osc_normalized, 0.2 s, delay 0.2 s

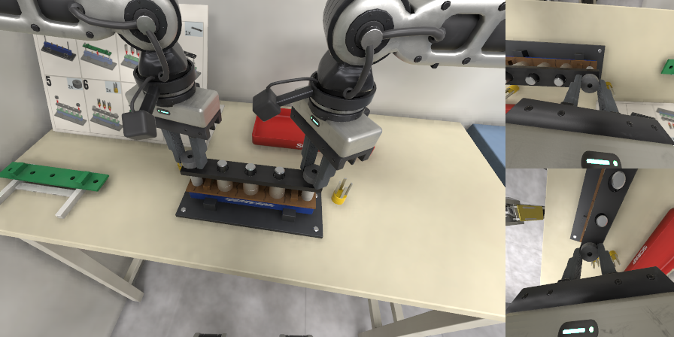R 351 -93 973, 0 0 -100, 91 40 0, 29. L 381 109 973, 0 0 -100, 32 95 0, 30. Base. Head 1 49. Camera 118 1 1250, 65 1 -76, 1 -100 0

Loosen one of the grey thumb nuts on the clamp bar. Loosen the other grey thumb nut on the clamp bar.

[0.000, 0.000, 0.000, 0.001, 0.007, 0.713, 0.99, 0.000, 0.000, 0.000, 0.008, 0.005, 0.714, 0.99, 0.000, 0.000, 0.000, 0.000, 0.000]
